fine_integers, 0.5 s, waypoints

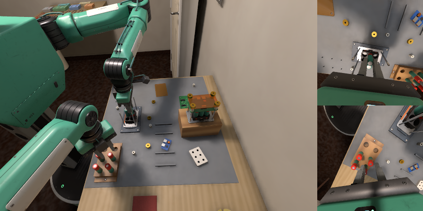R 440 -117 97, 2 0 -100, 56 83 1, 31. L 445 96 87, 0 0 -100, 25 -97 0, 17. Base. Camera 707 -286 592, -21 63 -75, 97 24 -7
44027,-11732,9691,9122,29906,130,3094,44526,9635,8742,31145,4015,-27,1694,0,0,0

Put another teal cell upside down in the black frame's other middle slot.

44039,-11727,9691,9146,29918,139,3094,44508,9672,7586,31129,3999,-64,0,1,-3,-3
